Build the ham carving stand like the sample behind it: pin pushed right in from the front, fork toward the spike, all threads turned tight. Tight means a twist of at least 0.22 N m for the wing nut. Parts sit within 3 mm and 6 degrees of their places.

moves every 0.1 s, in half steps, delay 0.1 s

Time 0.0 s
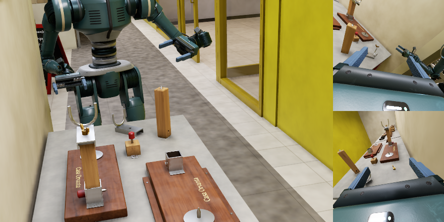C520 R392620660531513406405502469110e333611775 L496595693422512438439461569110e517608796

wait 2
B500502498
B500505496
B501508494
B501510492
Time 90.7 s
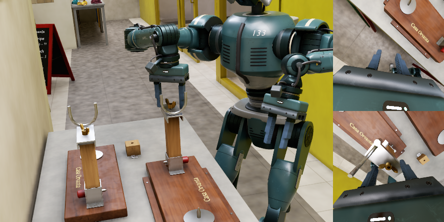C520 R498605545500600501401500515062e470563613 L566620499473593477436500577040e656565518

R500502500500438500460
R500500500500468500460
R500498500500490500460
R500500500500500500460
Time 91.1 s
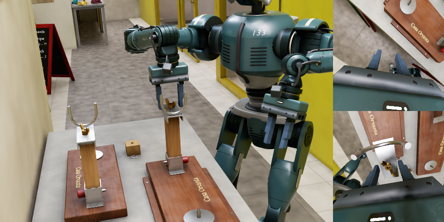C520 R498605545500600501403500476039e470564613 L566621499473593477436500577040e656565518

R500500500500502500461
hold
hold
hold
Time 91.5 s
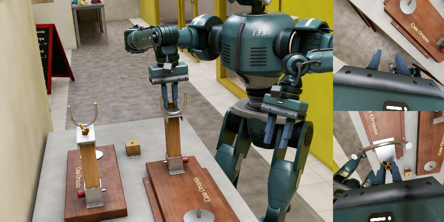C520 R498605545500600501403500477016e470564613 L566621499473593477436500577040e656565518

hold
hold
R500500500500526500500e499492504
R500500500500554500500
R500500500500584500500
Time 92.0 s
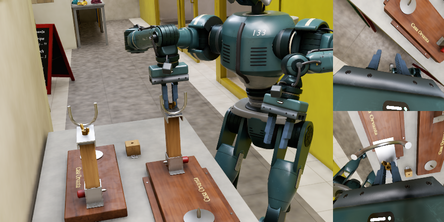C520 R498605545500600501401500489016e470563613 L566621499473593477436500577040e656566518

R500500498500604500500
R500500498500616502500e502490498
R502500498500620502500
R500500498500620502500
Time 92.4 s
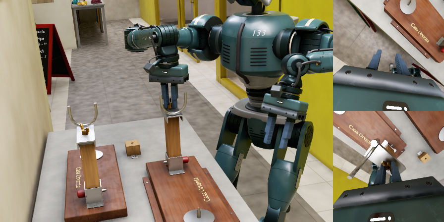C520 R498605545500600501419499559016e470562613 L566620499473593477436500577040e656565518

R500500498500616500500e502492498
R500500498500618500500
R500500498500620502500
R498500498500618502500e502490500
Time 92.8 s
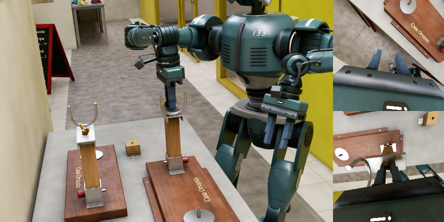C520 R498605544500600501490499600016e470561613 L566621499473593477436500577040e656566518

R498500498500618500500
R498500500500620500500
R498500500500618502500e499492504
R498500500500618502500
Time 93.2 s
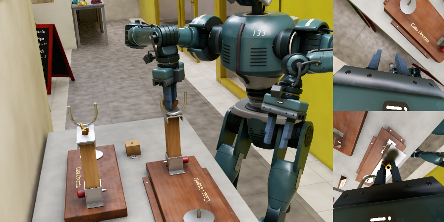C520 R498605544500600501568500574016e470559613 L566621499473593477436500577040e656565518

R498500500500618502500e502486502
R496500499500618500500
R496500499500618500500
R498500502500618502500e502486502
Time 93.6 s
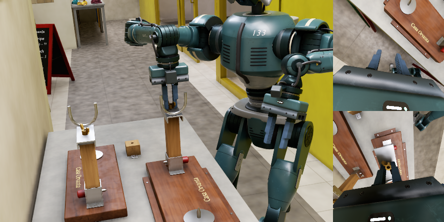C520 R497605544500600500600500498016e470558614 L566621499473593477436500577040e656565518

R498500502500618502500
R498500502500618502500
R498500502500618500500e502488502
R500500502500616500500
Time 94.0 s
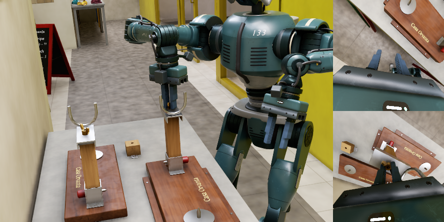C520 R497605544500600500557500418016e471555614 L566621499473593477436500577040e656565518

R500500502502616500500e504484503
R500500502502618500500
R502500502500620502500
R502500502500618502500e506480501
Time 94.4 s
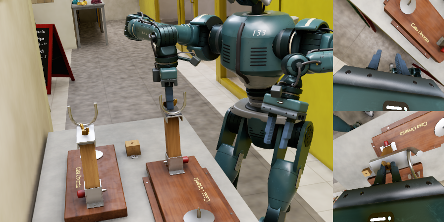C520 R497605545500600501486501401016e471552615 L566621499473593477436500577040e656565518

R502500500500612500500
R500500500500590500500
R500500500500560500500
R500500500500532500500
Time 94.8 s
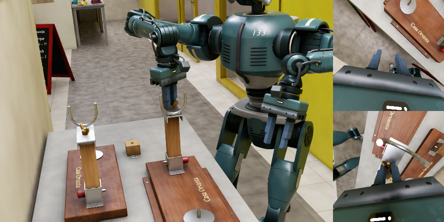C520 R497605545500600501425500434016e472550615 L566621499473593477436500577040e656565518

hold
hold
R500500500500500500514
hold
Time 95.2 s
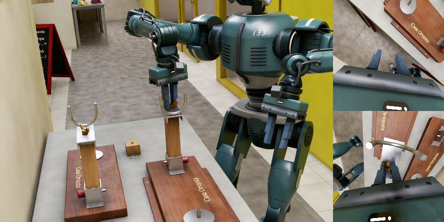C520 R497605545500600501420500441016e472550615 L566621499473593477436500577040e656565518

hold
hold
R500500500500496500532
R500500500500474500500
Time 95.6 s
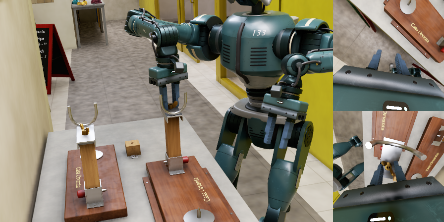C520 R497605545500600501420500441034e472550615 L566621499473593477436500577040e656565518

R500500500500448500500
R498500500500416500500e498508500
R498500500500394500500
R498498500500386500500
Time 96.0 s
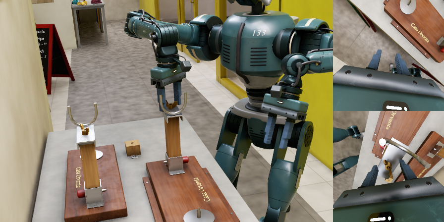C520 R497605545499600501453500412062e471552615 L566621499473593477436500577040e656566518

R498500498500382500500e496514497
R500500498500382500500
R500500498500382500500
R500498498502382500500e501510496
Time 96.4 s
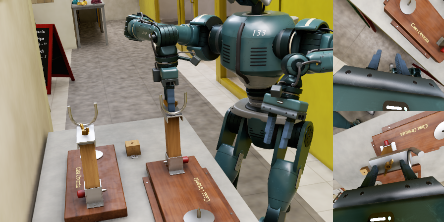C520 R497605545499600500534501406062e471555614 L566620499473593477436500577040e656565518

R500500500502384500500
R502500498500384498500
R502500498500382498500e498508500
R500500498500380500500
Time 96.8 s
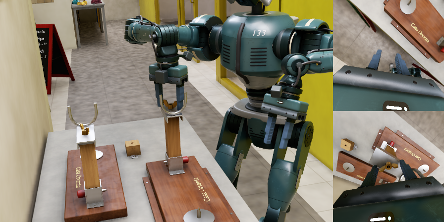C520 R497605544500600501593500463062e471557614 L566621499473593477436500577040e656565518

R500500500500380500500
R502502500500382500500e498512500
R502500500500382500500
R502500500500382500500
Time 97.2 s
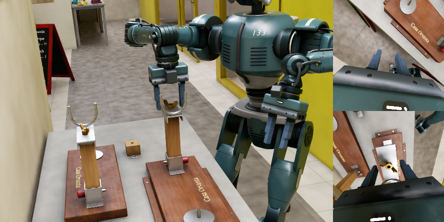C520 R498605544500600500589500545062e470559613 L566621499473593477436500577040e656565518

R502500500500382500500e501506496
R502500500500384500500
R502500500500382500500
R502500502500382500500e498506502
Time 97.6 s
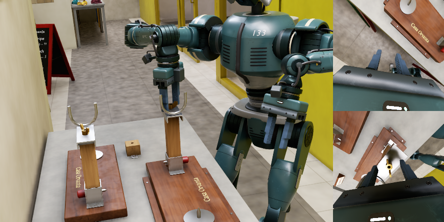C520 R498605544499600500526500596062e470561613 L566621499473593477436500577040e656565518

R500500502500382500500
R500500502500382500500
R500500502500382498500e500502498
R500500502500380498500
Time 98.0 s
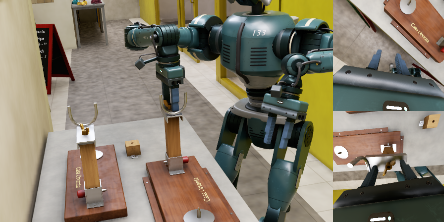C520 R498605545500600501437499577062e470562613 L566621499473593477436500577040e656565518

R498498502500382500500
R498500502500382500500
R498500500500386500500e500504498
R500502500500410500500
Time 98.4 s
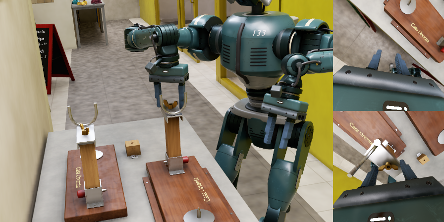C520 R498605545500600501401500515062e470564613 L566621499473593477436500577040e656565518

R500500500500438500460
R500500500500468500460
R500500500500490500460
R500500500500500500460
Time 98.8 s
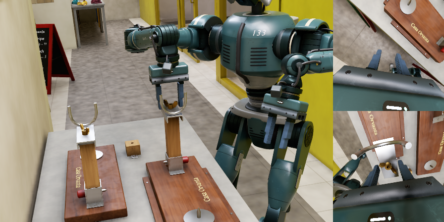C520 R498605545499600501403499477039e470564613 L566621499473593477436500577040e656565518

R500500500500500500461
hold
hold
hold
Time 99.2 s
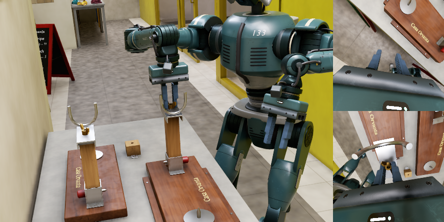C520 R498605545499600501403499476016e470564613 L566621499473593477436500577040e656565518

hold
hold
R500500500500526500500
R500500500500556500500
R500500500500586500500e500492502
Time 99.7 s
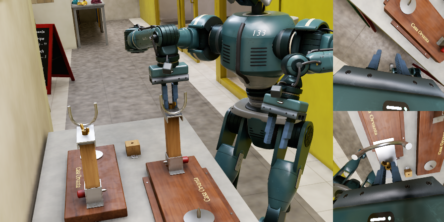C520 R498605545499600501401499489016e470564613 L566621499473593477436500577040e656565518

R502500500500604500500
R502500498500616500500
R500500498500616500500e502492498
R500500498500618500500
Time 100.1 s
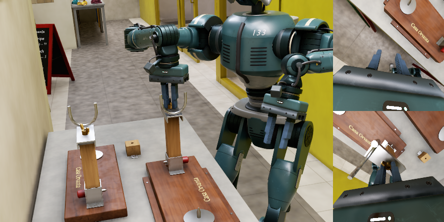C520 R498605545500600501419499559016e470562613 L566621499473593477436500577040e656565518

R500500498500618502500
R500500498500618502500e502490498
R500500498500618502500
R500500498500620500500
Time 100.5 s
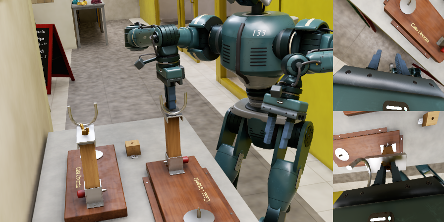C520 R498605545500600501490499599016e470561613 L566620499473593477436500577040e656565518

R498500498500618500500e499494504
R498500498500618500500
R498500498500618502500
R498500500500618502500e502488502
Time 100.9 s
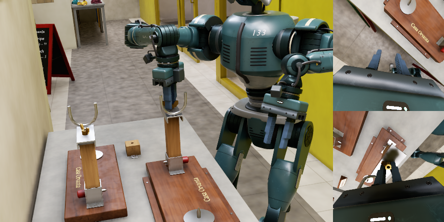C520 R498605544500600501575500567016e470560613 L566621499473593477436500577040e656565518

R498500500500620502500
R498500500500620500500
R498500500500620500500e502486502
R498500502500618500500
